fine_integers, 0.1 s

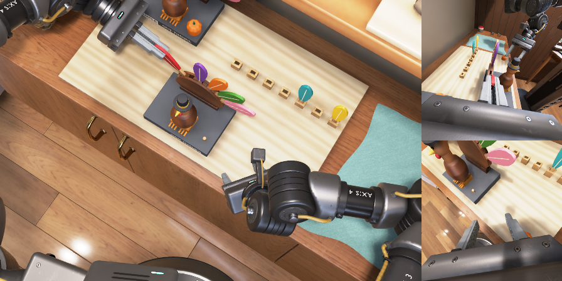R 426 -25 81, 43 38 -82, 66 -75 0, 58. L 593 217 162, -18 -91 -36, -98 20 0, 5. Camera 137 -52 1278, 27 9 -96, 35 -93 1
42639,-2512,8122,-26295,-9819,-8334,5791,59251,21713,16177,12975,-15882,8942,500

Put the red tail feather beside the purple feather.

42633,-2528,8123,-26296,-9815,-8334,5791,59202,21388,15752,12983,-15889,8941,0
